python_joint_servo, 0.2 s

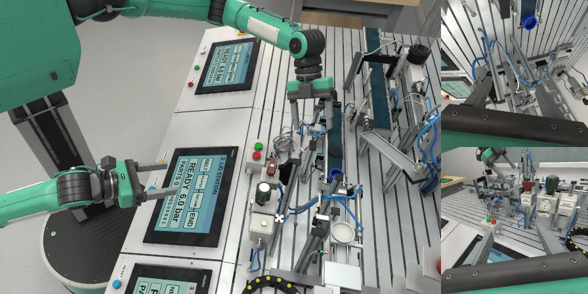R joints 19 6 -48 109 -132 46 -32, 462 196 280, 24 93 -27, 97 -22 10, 76. L joints -11 65 21 99 81 -66 -64, 543 595 303, 58 -23 -79, 75 53 39, 76. Torso joints 806. Camera 944 34 1017, -52 35 -78, 56 83 0
right.servo_j([0.324, 0.105, -0.845, 1.903, -2.302, 0.801, -0.560])
right.gripper.move(0.076)
left.servo_j([-0.191, 1.132, 0.366, 1.720, 1.418, -1.156, -1.113])
left.gripper.move(0.076)
torso.move(0.806)

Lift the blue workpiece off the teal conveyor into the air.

right.servo_j([0.295, 0.064, -0.867, 1.833, -2.301, 0.712, -0.600])
right.gripper.move(0.073)
left.servo_j([-0.124, 1.218, 0.200, 1.702, 1.319, -1.094, -1.393])
left.gripper.move(0.071)
